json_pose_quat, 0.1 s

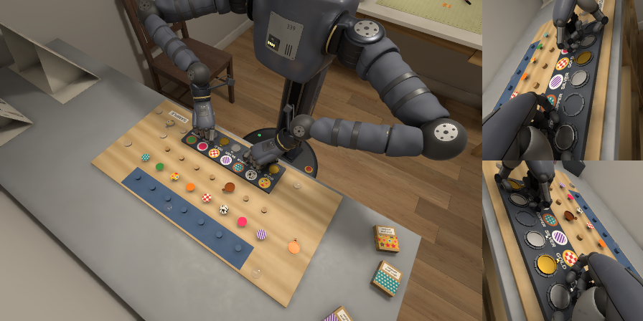R 417 -52 840, -3 4 -100, 68 73 1, 27, tips 16 17 107, 16 76 108, 6 43 73, -10 40 63, -21 39 58. L 389 157 840, 0 0 -100, -74 68 0, 27, tips 16 -17 107, 16 -76 108, 6 -43 73, -10 -40 65, -22 -39 58. Base. Camera 785 421 1582, -41 -36 -84, -67 74 1
{"right": {"position": [0.417, -0.052, 0.840], "rotation": [0.020, -0.367, -0.930, -0.012], "gripper": 0.027, "thumb": [0.016, 0.017, 0.107], "index": [0.016, 0.076, 0.108], "middle": [0.006, 0.043, 0.073], "ring": [-0.010, 0.040, 0.063], "little": [-0.021, 0.039, 0.058]}, "left": {"position": [0.389, 0.157, 0.840], "rotation": [0.001, -0.403, 0.915, 0.000], "gripper": 0.027, "thumb": [0.016, -0.017, 0.107], "index": [0.016, -0.076, 0.108], "middle": [0.006, -0.043, 0.073], "ring": [-0.010, -0.040, 0.065], "little": [-0.022, -0.039, 0.058]}, "base": [0.000, 0.000, 0.000]}

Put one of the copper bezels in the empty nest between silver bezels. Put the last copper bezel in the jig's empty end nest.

{"right": {"position": [0.418, -0.052, 0.844], "index": [0.016, 0.076, 0.107], "middle": [0.006, 0.043, 0.074], "ring": [-0.010, 0.040, 0.065], "little": [-0.021, 0.039, 0.059]}, "left": {"position": [0.389, 0.157, 0.845], "middle": [0.006, -0.043, 0.074], "little": [-0.021, -0.039, 0.059]}}
